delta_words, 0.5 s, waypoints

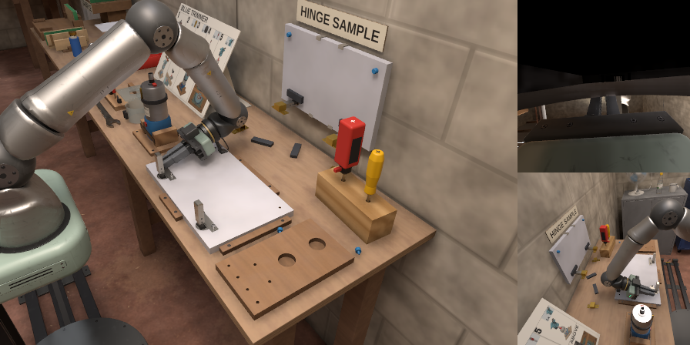R -234 584 856, -78 35 -52, 56 0 -83, 8. Camera 624, 1 58 81, 100 -1 0

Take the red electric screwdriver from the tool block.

R down 2 tipaway 0 open 15
